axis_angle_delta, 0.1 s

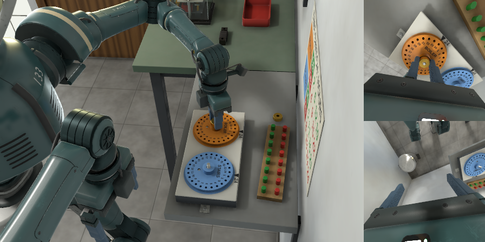R 344 -92 247, 0 0 -100, 0 100 0, 110. L 388 329 69, 0 0 -100, 64 -77 0, 25. Base. Camera 653 -405 885, -31 62 -72, 93 36 -9

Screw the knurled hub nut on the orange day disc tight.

right position: 0.0 0.0 0.0
left position: 0.0 0.0 0.0; rotation: 0.00 0.00 -1.00 5.5; gripper: 1.3
base: 0.0 0.0 0.0
